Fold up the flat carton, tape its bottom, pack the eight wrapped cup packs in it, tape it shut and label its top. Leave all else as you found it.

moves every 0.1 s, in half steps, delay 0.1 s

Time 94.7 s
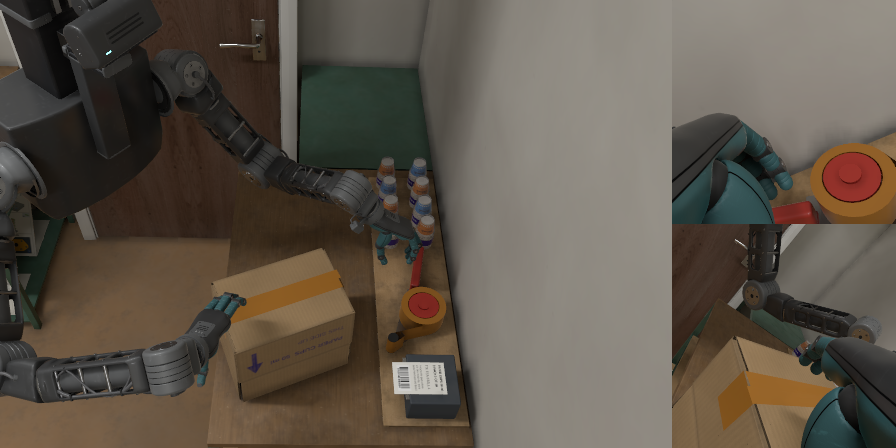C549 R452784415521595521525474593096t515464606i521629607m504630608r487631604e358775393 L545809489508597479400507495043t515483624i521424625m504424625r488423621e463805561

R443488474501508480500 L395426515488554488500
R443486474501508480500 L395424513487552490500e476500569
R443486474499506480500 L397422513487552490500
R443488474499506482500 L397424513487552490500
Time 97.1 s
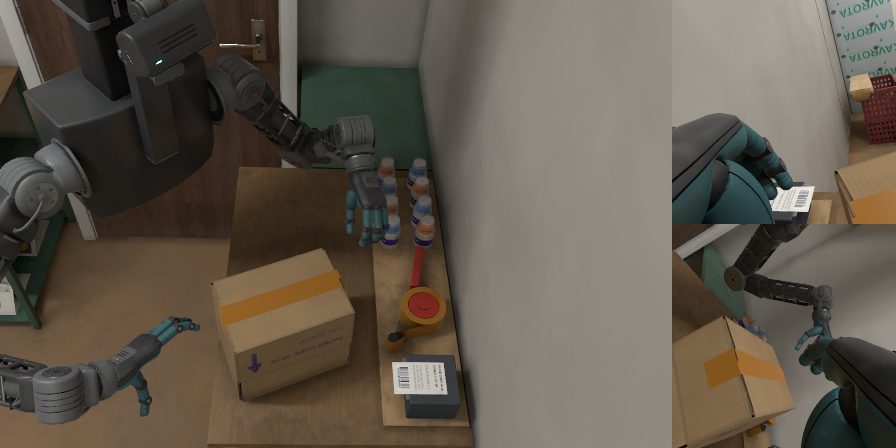C549 R435776397557582509537465586096t515464606i521629607m504630608r487631604e326772406 L521777479487589456452533581043t515483624i521424625m504424625r488423621e488806578

B534536461
B534538461
B527533468
B516521480
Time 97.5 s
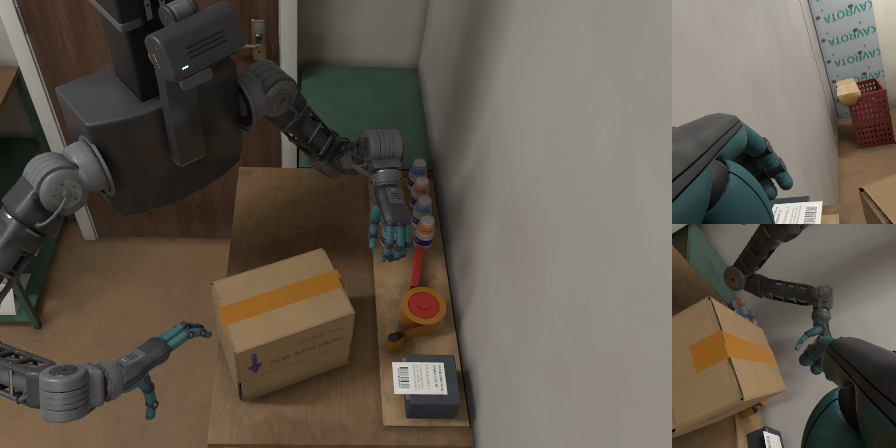C549 R441776394558582504545465582096t515464606i521629607m504630608r487631604e332772414 L534776467483589458460533585043t515483624i521424625m504424625r488423621e511806569

hold
hold
hold
hold
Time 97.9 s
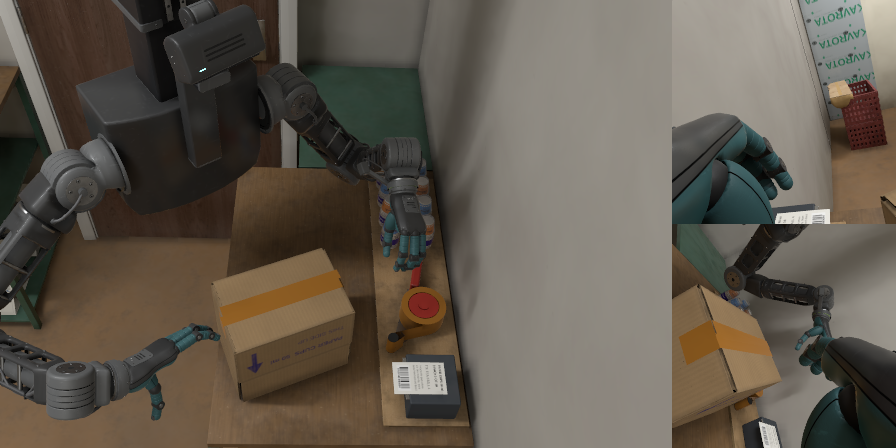C549 R443776394558582502548465580096t515464606i521629607m504630608r487631604e336772417 L539776463482589458463533587043t515483624i521424625m504424625r488423621e520806566

hold
hold
hold
R497532524497504492500t500507507i500490509m500489509r500489509 L491530505492526497500t500504500i500495500m500496500r500496500
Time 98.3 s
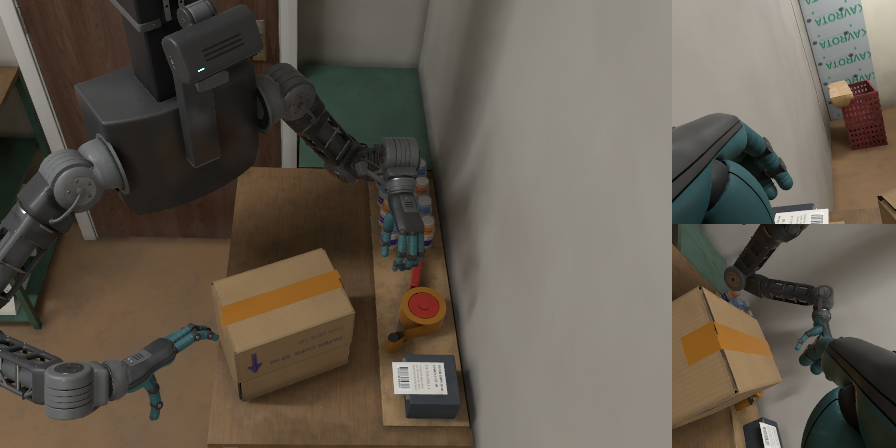C549 R442776394557582502548465580096t515464606i521629607m504630608r487631604e335772417 L539777463482589458463533587043t515483624i521424625m504424625r488423621e519806566

R493564547495506481500t500512510i500488510m500488510r500488510 L482560510485552492500
R488584567495508477500i500488510m500487510r500488509 L476580515481564491500e456510536
R491582563493508477500t500509506i500486509m500487508r500488508 L476578513481564491500e471508516
R494580558493508479500i500487508m500487507r500489507 L481574507481566491500e488504502
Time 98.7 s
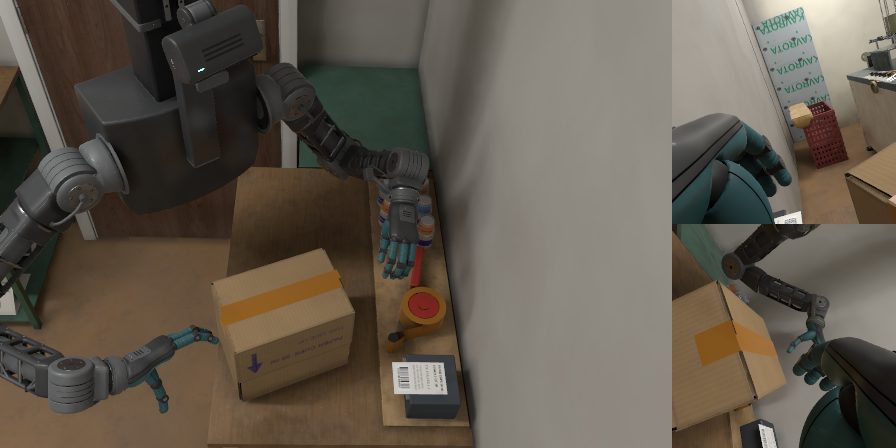C549 R442786402565576498547462579096t515473615i521619616m504619618r487620613e328777427 L535786465473587458490541591051t515486624i521420625m504420625r488420621e513807572

R493582560493508477500t500504502i500486507m500488505r500489506 L478574509481566489500e501502492
R490582565493508477500t500504502i500486504m500488503r500489503 L478576511481566489500e511500481
R491582563493508479500t500505503i500488502m499489501r500489502 L477578509481566489500
R491580561493508479500t500508504i500488500m499487500r500487501 L477574507481566489500
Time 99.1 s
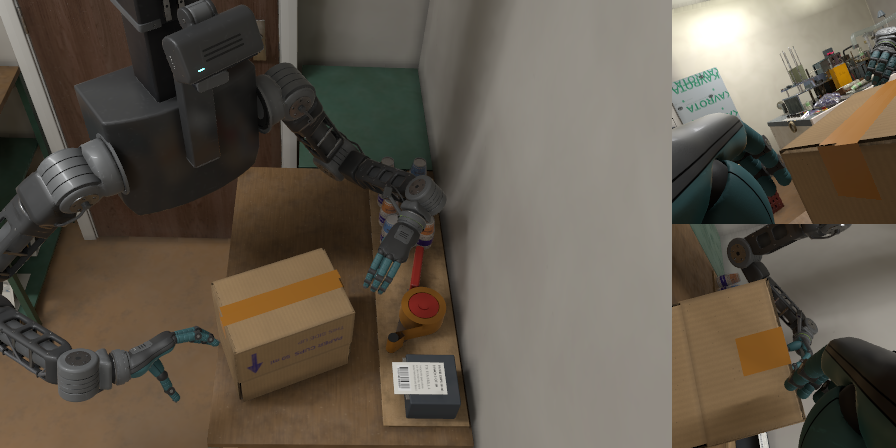C549 R441802414577564490545458579096t515480619i521602625m505604625r488606621e323788448 L530802467460583462533552579051t515486624i521420625m504420625r488419621e512808571

R493582562495506477500t500509504i500490499m500488500r500487500 L477574507481566489500
R493582564495506477500t500512503i500490499m500488500r500489500 L478574509483564489500
R494576558495506479500t500510502i500490500m500488500r500488500 L479570507483560491500
R497548538496504487500t500511501i500494500m500495500r500495500 L485544504489540494500e528492476
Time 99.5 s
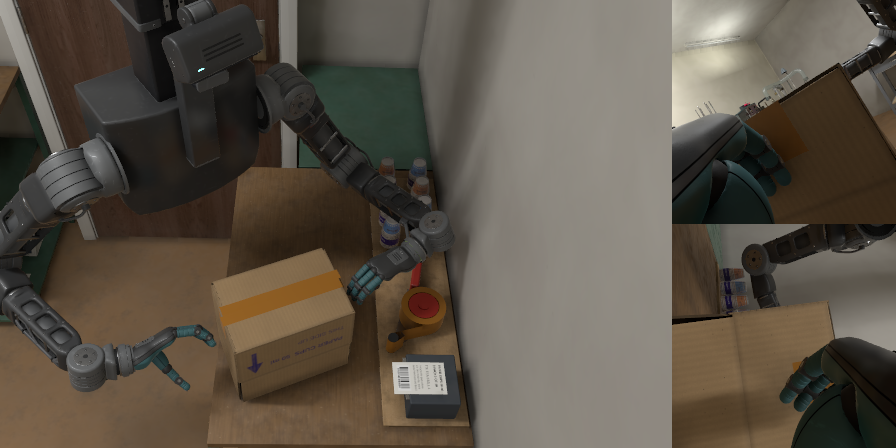C549 R440818426585550483543455578083t515490623i521587625m504588625r488590622e325795472 L525817469450582472566557548051t515486624i521420625m504420625r488419621e518807563

Rt500514500i500496500m500496500r500495500 L494518501
R500502500t500513500r500497500
Rt500512500m500498500
R500500500t500503500i500497500m500498500
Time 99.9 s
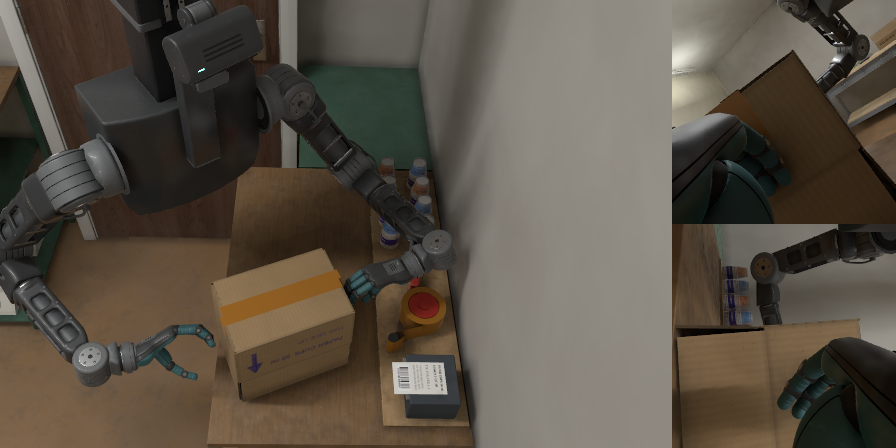C549 R439824430587545480541454578060t515506624i521581625m504581625r488583622e326797480 L523823470447582477575558533051t515486624i521420625m504420625r488419621e521806560

Rt501512500i500492500m500495500
Rt500503500i500498500m500499500 L500500500
Rt500501500i500503500m500501500 L498500500
R498500502
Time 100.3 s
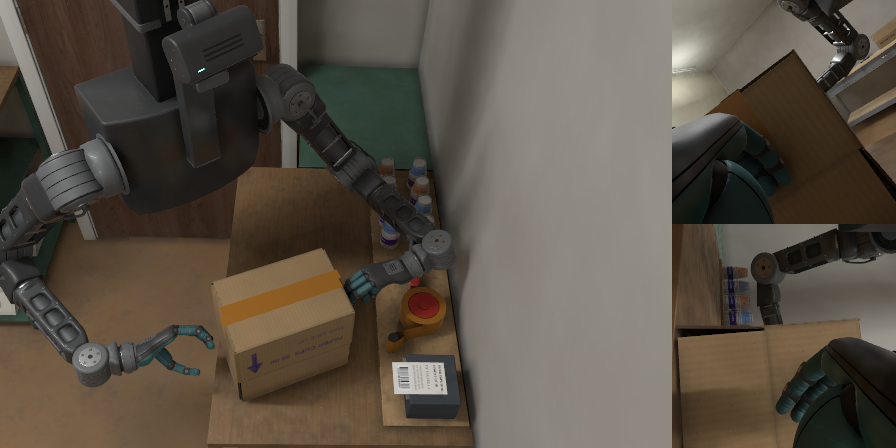C549 R439824430587545480542454578045t515516624i521575625m504578625r488581622e326797480 L523823470447582477575558533051t515486624i521420625m504420625r488419621e521806560

Rt500498500
hold
hold
R510500503 L492500499
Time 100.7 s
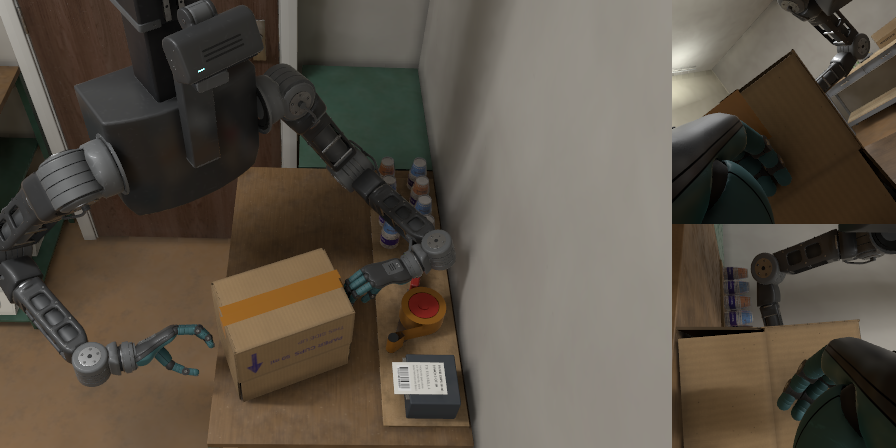C549 R439824430587545480542454578052t515513624i521580625m504580625r488581622e326797480 L523823470447582477575558533051t515486624i521420625m504420625r488419621e521806560

R517500507e503502494 L484500498
R523498509e505504493 L482500495
R521500509e505504495 L485500494
R519500509 L489500494
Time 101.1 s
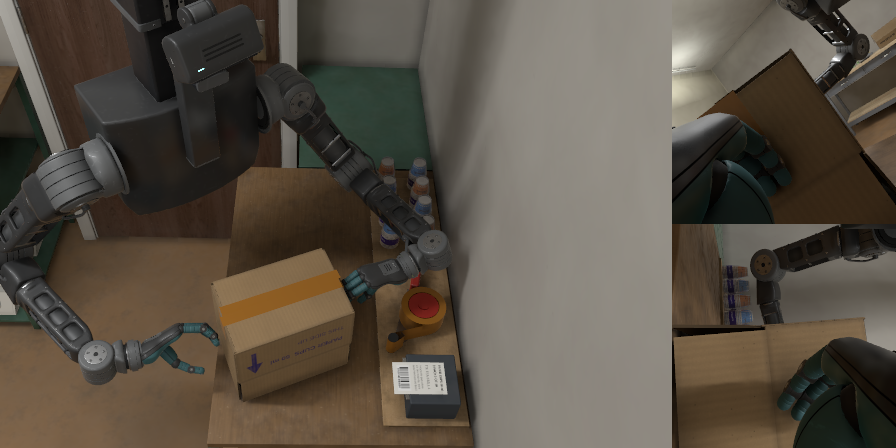C549 R443824432587545480541454578052t515513624i521580625m504580625r488581622e327797479 L520823470447582477575557533051t515486624i521420625m504420625r488419621e520806561

R515500506 L490500497
R511500506 Lm500497501
Rm500505501
Lm501493502
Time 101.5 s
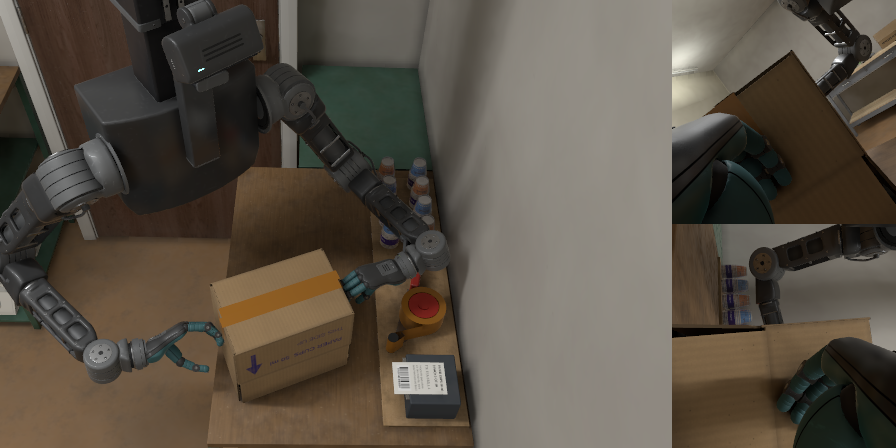C549 R444824432588544481541453578049t515513624i521578625m504576624r488581622e328798478 L519822469447581476574558533049t515486624i521420625m504424624r488419621e519807561

Ri501503501m500507501 Lm501492502
Rm500508502 Lm501492502
Rm501509502 Lm501491501
R505498505i501504500m501510501 L494500499502502498500m500491501
R505482505504502503500m501510501 L492484501506502499500m500490501
R505462507507502505500i500504500m500511501 L492464503510502501500m500489501
